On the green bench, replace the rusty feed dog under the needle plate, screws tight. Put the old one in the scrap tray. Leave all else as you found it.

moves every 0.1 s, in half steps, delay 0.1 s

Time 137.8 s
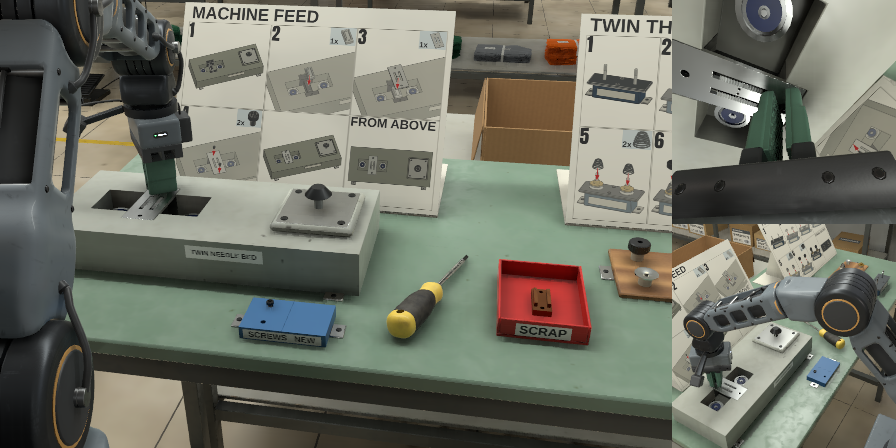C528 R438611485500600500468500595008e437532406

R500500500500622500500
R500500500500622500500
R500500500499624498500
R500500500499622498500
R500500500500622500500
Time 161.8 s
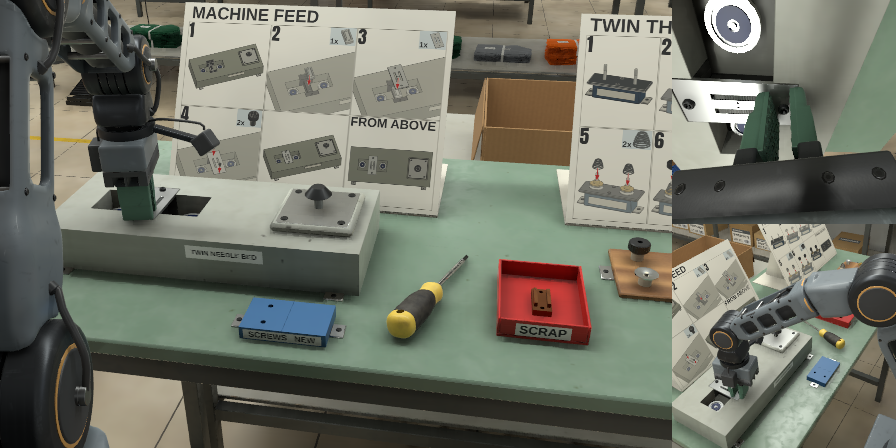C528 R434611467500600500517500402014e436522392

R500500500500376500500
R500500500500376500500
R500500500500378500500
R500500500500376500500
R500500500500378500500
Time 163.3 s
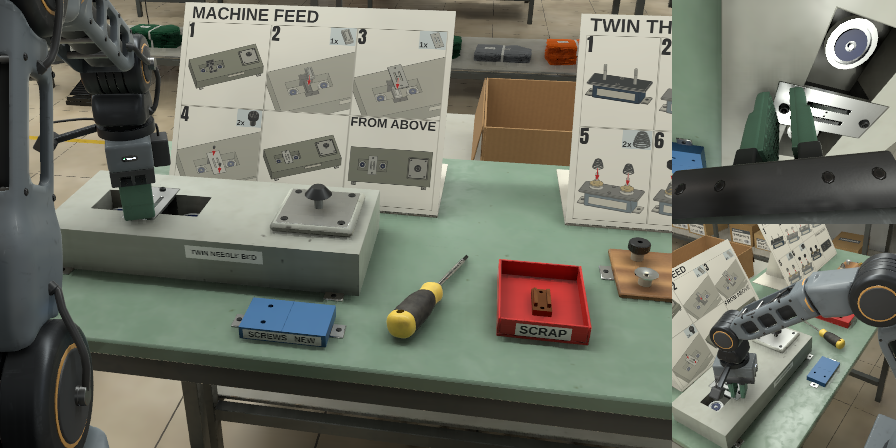C528 R434611467500600500465500594014e436522392

hold
hold
hold
hold
hold
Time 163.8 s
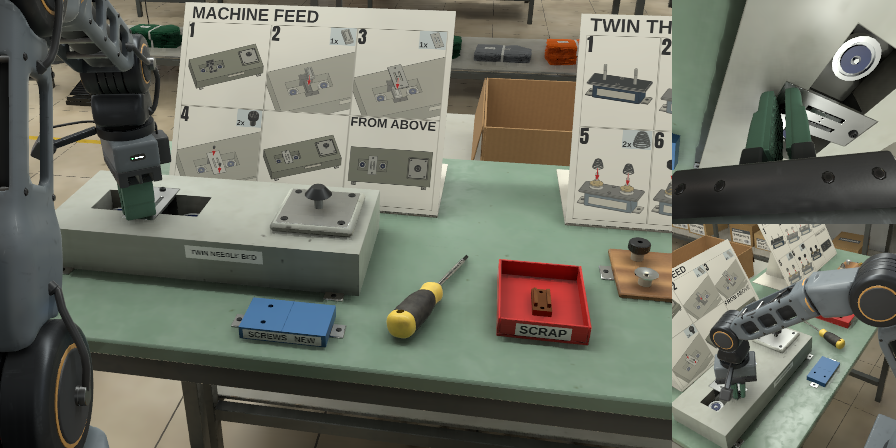C528 R434611467500600500455500589007e436522392

R500500500500550500500
R500500500500600500500
R502500499500620500500
R502500499500622500500
R502500499500624500500
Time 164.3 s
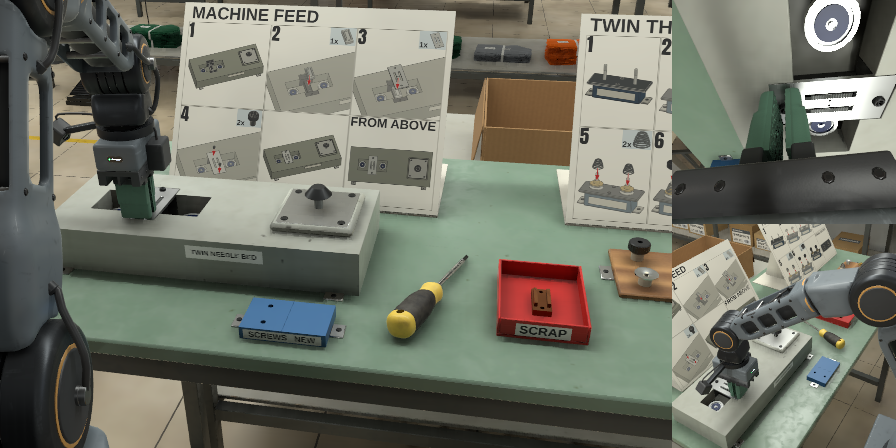C528 R434611467500600500520500598007e436522392

R502500499500624500500
R502500499500622500500
R502500499500624500500
R500500497500624500500
R500500497500622500500
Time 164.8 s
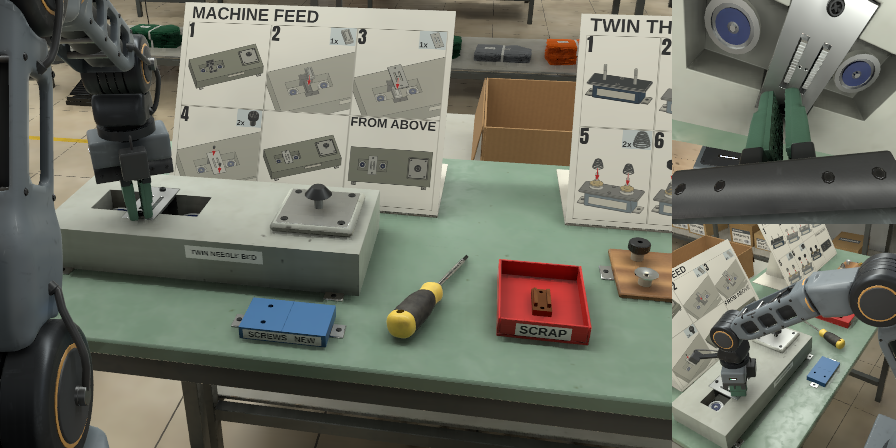C528 R434611467500600501597500525007e436522392

R500500497498624501500
R500500497497624500500
R499500498497624500500
R499500498500624500500
R499500498500624500500
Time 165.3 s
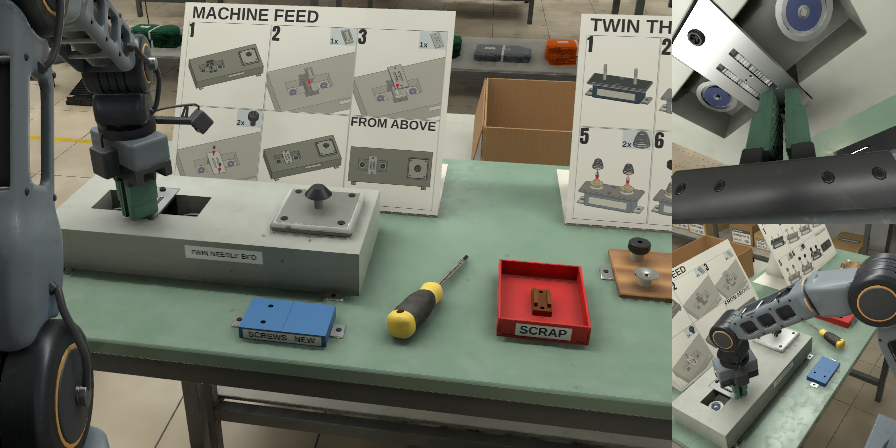C528 R435611467500600500565500424007e436522392

R499500498500622500500
R499500498500622500500
R499500498500622500500
R499500498500624500500
R499500498500616500510
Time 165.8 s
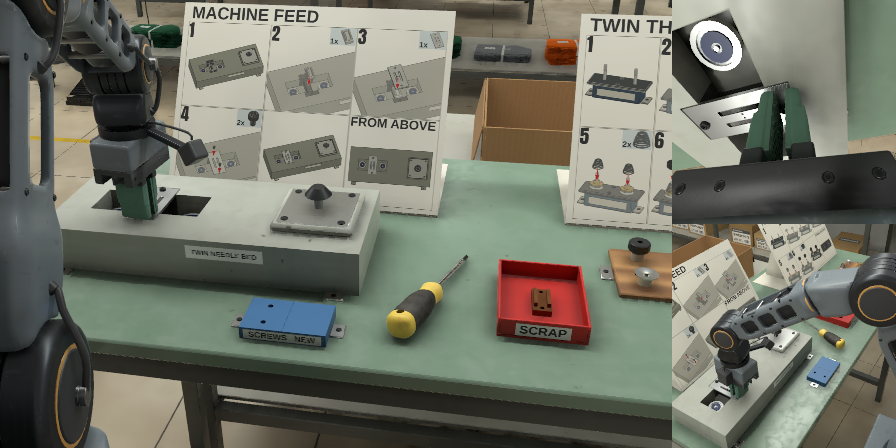C528 R435611467500600500461500408007e436522392

R500500500500574500506
R500500500500518500500
R500500500500452500500
R500502500500404500500
R500500500500382500500
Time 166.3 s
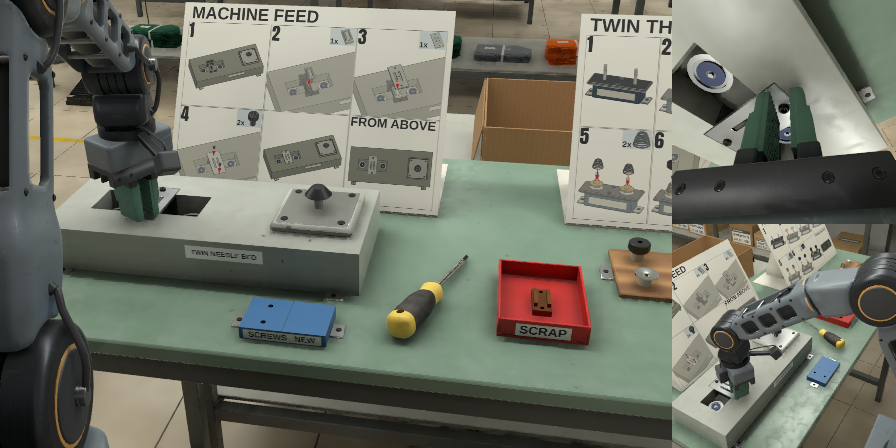C528 R434611467500600500444500417013e436522392

R500500500500376500500
R500500500500378500500
R500500500500376500500
R500500500500378500500
R500500500500378500500
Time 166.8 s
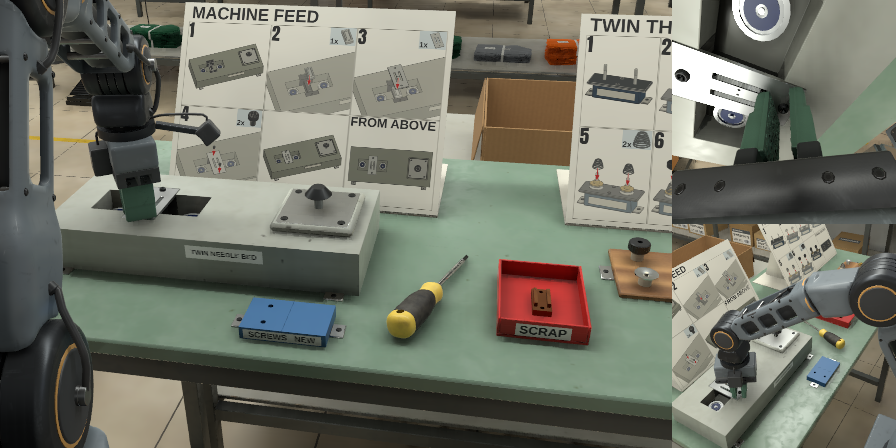C528 R434611467500600500549500413013e436522392

R500500500498378501500
R500500500498376501500
R500500500500376500500
R500498500500376500500
R500498500500376500500
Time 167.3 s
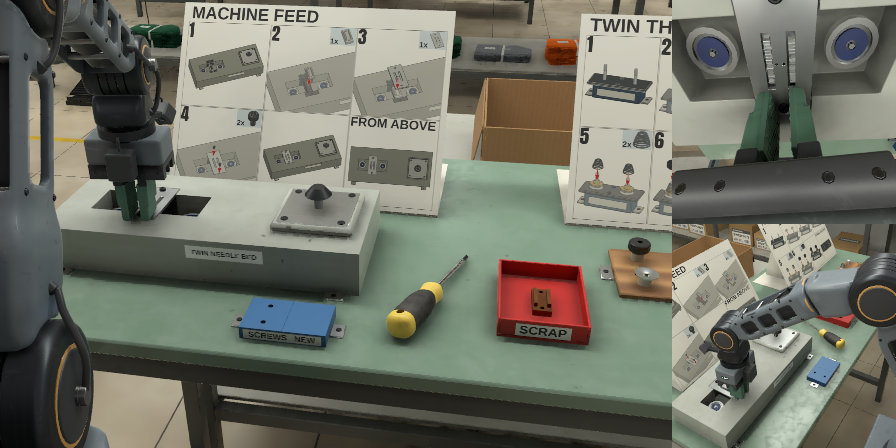C528 R434611467500600500600500506013e436522392

R500500500500378500500
R500500500501376502500
R500500500500376500500
R500500500500378500500
R500500500500376500500
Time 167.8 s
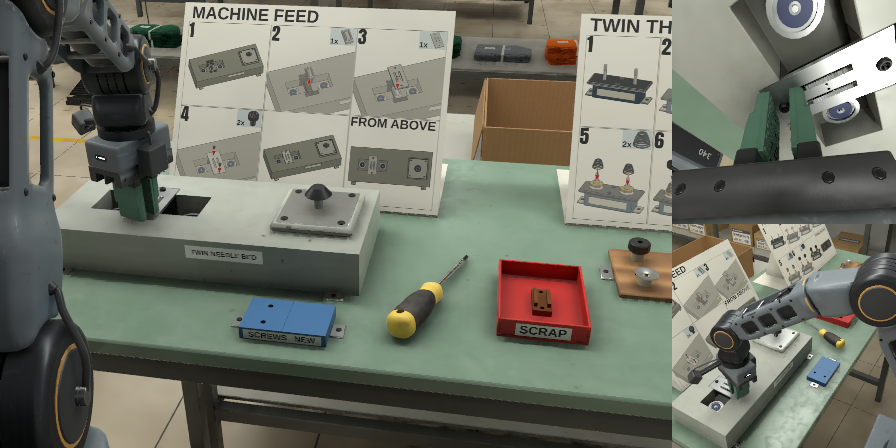C528 R434611467500600500540500592013e436522392

R500500500498376501500
R500500500500384500487
R500500500500428500500
R500498500500484500500
R500500500500548500500
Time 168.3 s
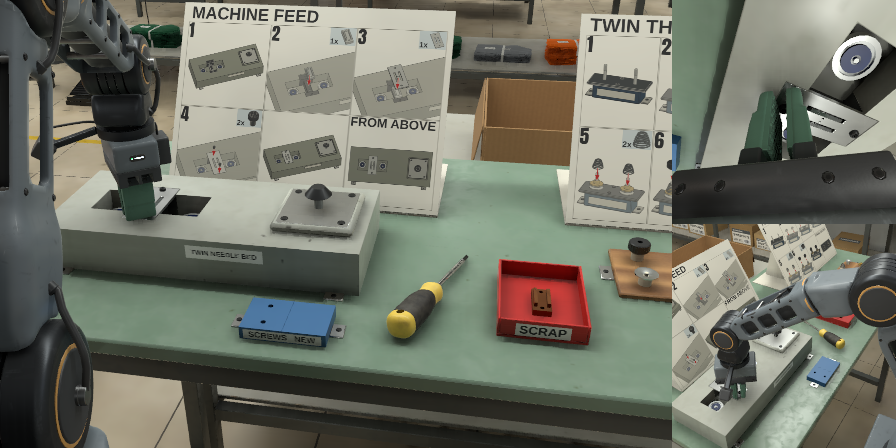C528 R434611467500600500455500589009e436522392

R500500500500596500500
R500500500500620500500
R502500499500624500500
R502500499500622500500
R502500499499622498500
